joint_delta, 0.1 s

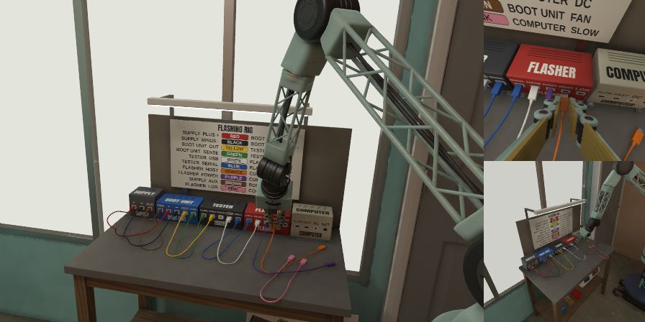R joints 50 49 115 61 -25 -24, 469 -728 73, 0 -58 -81, -100 1 0, 16. Torso joints 149. Camera 386 554 694, 16 -94 -28, -98 -18 4

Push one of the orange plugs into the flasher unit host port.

R502500498504505495484
